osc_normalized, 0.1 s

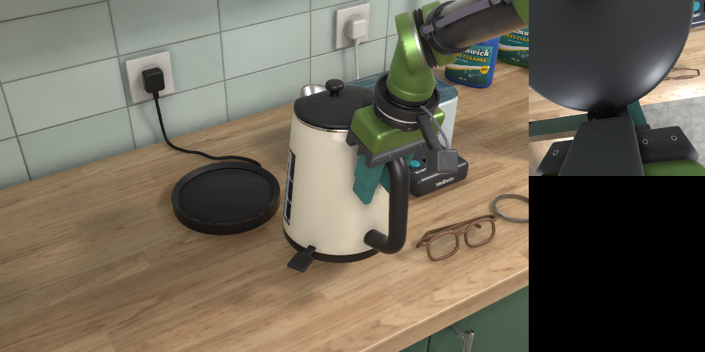R 251 -336 171, 19 -18 -96, -70 -71 0, 28. Camera 191 297 615, 25 -79 -56, -96 -28 -4

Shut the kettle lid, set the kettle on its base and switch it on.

[0.095, -0.043, 0.005, -0.001, -0.005, 0.015, 1.00]
